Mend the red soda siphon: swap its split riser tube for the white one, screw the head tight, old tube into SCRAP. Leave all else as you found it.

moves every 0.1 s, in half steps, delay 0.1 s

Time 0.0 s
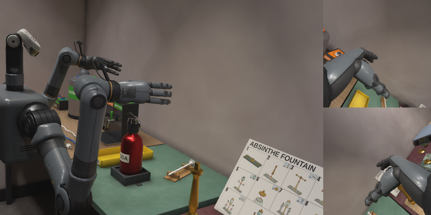C514 R495557542542520589591491459096t517487622i529606624m506607625r482607621e444640509 L447566699588526461461494408096t517513622i529394624m506393625r482393621e355632706

hold
B499500496
B498500485
B496500469
R498500496 B494500454
R499500494 L503498494 B493500443
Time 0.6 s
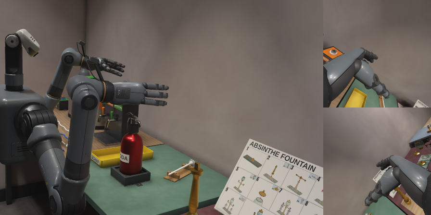C514 R491557534547520586588491454096t517487622i529606624m506607625r482607621e440640505 L452567693586526455455494411096t517513622i529394623m506393625r482393621e359632705

B492501435
R498500498 B491501430
B490501428
B490501429
B491501434
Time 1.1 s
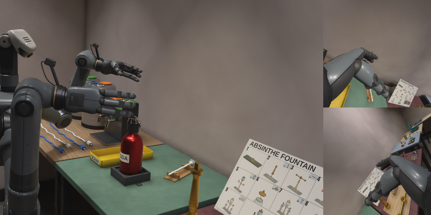C514 R469557498567520571574491433096t517487622i529606624m506607625r482607621e413640485 L472566662571526435434494425096t517513622i529394623m506393625r482393621e384632699

B492501442
B494500453
R502500504 B496500466
B497500480
L500502504
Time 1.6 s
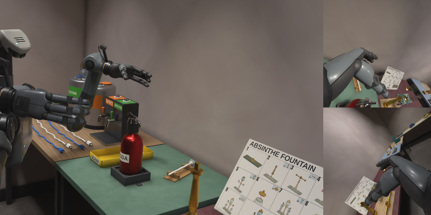C514 R447557477579520558560491420096t517487622i529606623m506607625r482607621e388640474 L480566638558526423421494438096t517513622i529394623m506393625r482393621e403632689

R502498502
L500500504
hold
R500500500
hold
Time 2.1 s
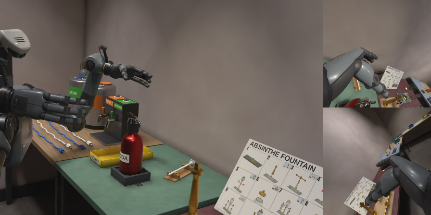C514 R447557477580520557560491420096t517487622i529606623m506607625r482607621e386640473 L480566638558526423421494439096t517513622i529394623m506393625r482393621e404632689

hold
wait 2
L496500498498502500500
L494498495494504499500e496500504
L491498493492506501500e491498507
L487496489488508501500e489500509
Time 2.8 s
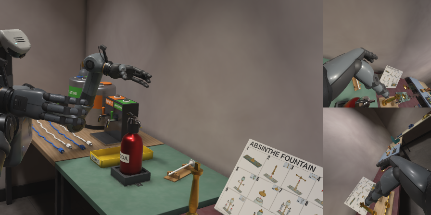C514 R447557477580520557560491420096t517487622i529606623m506607625r482607621e386640473 L480566637557525422420493440096t517513622i529394623m506393625r482393621e403632689

L481496486484510502500e487502509
L477496484482512504500e485502511
L473492483478516504500e481500514
L469490483473518506500e478502516
L465488483471518507500e476502516
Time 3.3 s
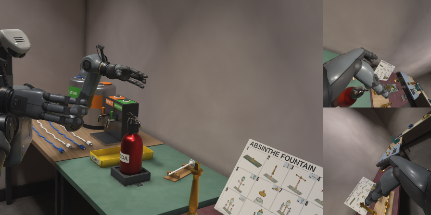C514 R447557477580520557560491420096t517487622i529606623m506607625r482607621e386640474 L474564633548513413415482451096t517513622i529394623m506393625r482393621e399632692

L460486480467520509500e472500517
L456482482463524513500e468500519
L451478485458524516500e468498519
L449476487454526520500e464496521
L449472491452528524500e464496521
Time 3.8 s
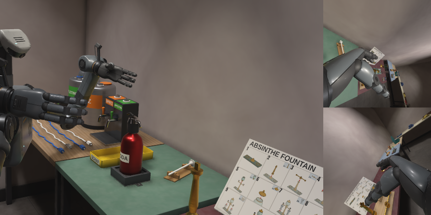C514 R447557477580520557560491420096t517487622i529606623m506607625r482607621e386640474 L462559628530486406411460478096t517513622i529394623m506393625r482393621e392632697

L450466497449528529500e464494521
L450462501444528535500e460492520
L453460508442528539500e458492520
L458458516440528543500e458490518
L468454525437530548500e456488520
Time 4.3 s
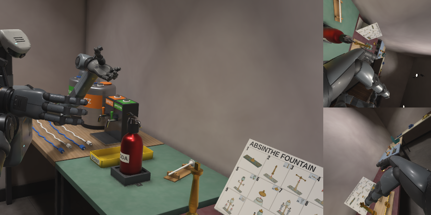C514 R447557477580520557560491420096t517487622i529606623m506607625r482607621e386640474 L448548629517447417428436526096t517513622i529394623m506393625r482393621e381630703

L477454532435530552500e456484518
L488458537432528558500e456482516
L500462542430528564500e458480514
L514468547429528568500e458476514
L525476553429528570500e458474514
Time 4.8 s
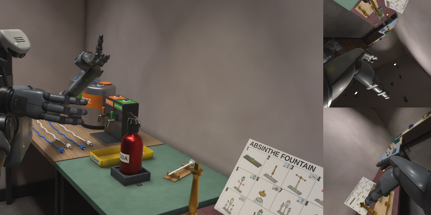C514 R447557477580520557560491420096t517487622i529606623m506607625r482607621e386640474 L443535640537419454478444580096t517513622i529394623m506393625r482393621e369624709

L533486555429526572500e459472512
L541498554429524574500e461470510
L549510553429524576500e465468509
L556524549428522578500e469468507
L558540544428520578500e471466505
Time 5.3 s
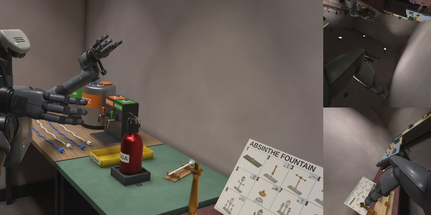C514 R447557477580520557560491420096t517487622i529606624m506607625r482607621e386640473 L455533656582444488521509597096t517513622i529394623m506393625r482393621e358615712

L559554538428518580500e471464505
L555568531428516582500e476462504
L548574525430514580500
L537568515435512572500
L523554508438510564500
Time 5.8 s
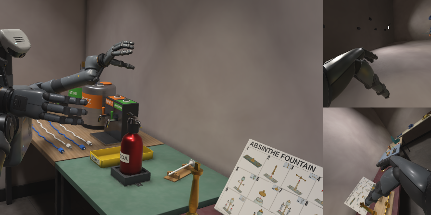C514 R447557477580520557560491420096t517487622i529606623m506607625r482607621e386640474 L471551665598511486500577563096t517513622i529394623m506393625r482393621e351604714

L512540499440512557500e488464501
Re500498498 L505534492445512553500e488464499
L501536484447510553500e492466497
L500536480447510551500
L498536478451510550500e494470497
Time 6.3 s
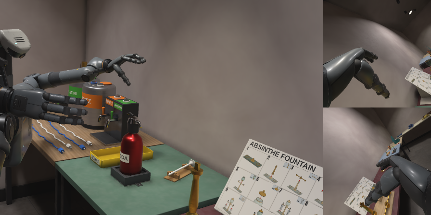C514 R447557477580520557560491420096t517487622i529606623m506607625r482607621e386640473 L474564664578547458457588518096t517513622i529394623m506393625r482393621e347594714

L497534472453510550500e498464496
L493532467455508548500e498468496
L491532465459508546500e500472496
L489530463462508543500e502474496
L487528465466506541500e502478496
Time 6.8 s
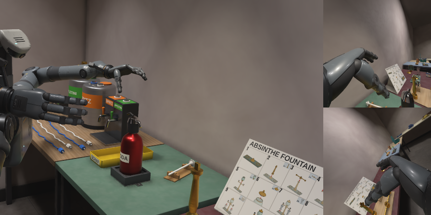C514 R447557477580520557560491420096t517487622i529606623m506607625r482607621e386640473 L472574655549551430421561490096t517513622i529394623m506393625r482393621e347586713

L487524465468506539500e502478496
L487522465471506535500e504480496
L487518469475506532500e504480496
L487518471479506530500e504482496
L486514475481504526500e504486496
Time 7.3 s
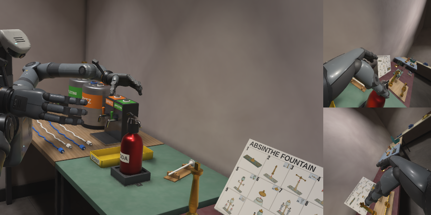C514 R447557477580520557560491420096t517487622i529606624m506607625r482607621e386640474 L467580644527541413405525482096t517513622i529394623m506393625r482393621e348580711

L488512477484504521500
L490508481486502517500
L493506487489502515500
L495504491493502509500
L497502494497502506500
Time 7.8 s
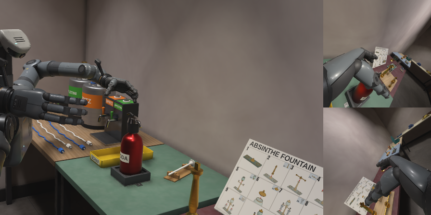C514 R447557477580520557560491420096t517487622i529606623m506607625r482607621e386640474 L464583638516532407401503484096t517513622i529394623m506393625r482393621e349577711

hold
L500500500500500500500
L500500500
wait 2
R500500502
R503498506502496498500
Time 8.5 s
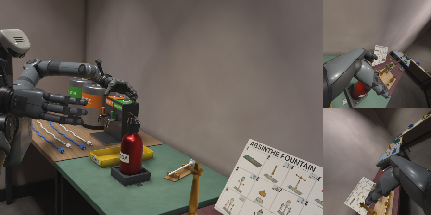C514 R447557477580520557560491420096t517487622i529606623m506607625r482607621e386640474 L464583637515531406401500484096t517513622i529394623m506393625r482393621e349577711

R509494515506492499500
R514490523510488497500
R517488534512482497500e510498499
R520486542516478498500e510496499
R522482548520474496500e518496502
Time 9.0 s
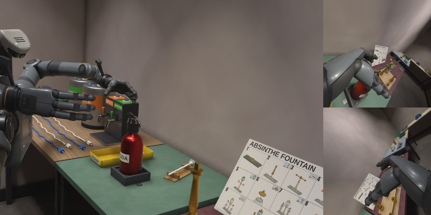C514 R450555484573513567568496427096t517487622i529606623m506607625r482607621e388639474 L464583637515531406401500484096t517513622i529394623m506393625r482393621e349577711

R521478556524470496500e524496504
R522474564530464499500e526496504
R522472568534460501500e528494505
R519470572538456504500e530494505
R517466574543454508500e531492507
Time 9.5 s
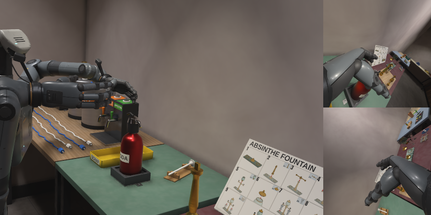C514 R456547502547491588588512454096t517487622i529606623m506607625r482607621e395638474 L464583637515531406401500484096t517513622i529394623m506393625r482393621e349577711

R517464574547450514500e535490507
R515462574548446521500e537490510
R517462572552444527500e537488510
R520462568553444535500e537488512
R526464563554442543500e537486512
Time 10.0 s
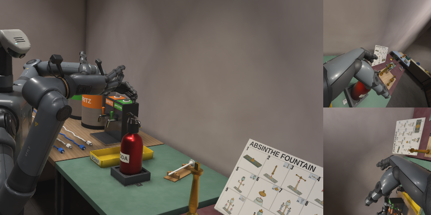C514 R459536522507452587592538514096t517487622i529606623m506607625r482607621e404635476 L464583637515531406401500484096t517513622i529394623m506393625r482393621e349577711

R534466561553440551500e539484514
R547470559553440559500e539484514
R559478560550440567500e539482514
R564486562547440575500e537480515
R556484566543436576500e537478515
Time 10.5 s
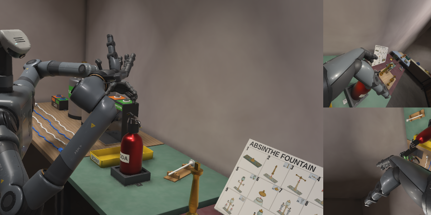C514 R472526537504416553537551578096t517487622i529606623m506607625r482607621e415630479 L464583637515531406401500484096t517513622i529394623m506393625r482393621e349577711

R534480563538434568500e535476515
R520478560534434563500e533476515
R522480560530434563500e531474513
R532490563526436565500e531470513
R542502568522440568500e529472515
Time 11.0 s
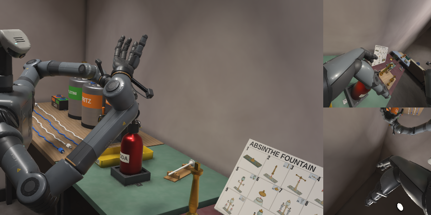C514 R483521553535413535456518588096t517487622i529606623m506607625r482607621e425623484 L464583637515531406401500484096t517513622i529394623m506393625r482393621e349577711

R549514573517442574500e527472515
R553528577513444578500e525472514
R557534582509448579500e525472516
R557528582508452581500e530468523
R555516581510454581500e533464529
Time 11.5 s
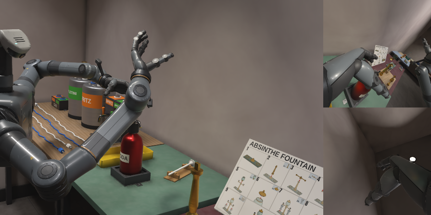C514 R500528575566445551426459553096t517487622i529606623m506607625r482607621e433615488 L464583637515531406401500484096t517513622i529394623m506393625r482393621e349577711

R544508587508454581500e535462535
R529508595504456581500e534460539
R515514602498458580500e530462539
R503522601491460575500
R496532590481468571500
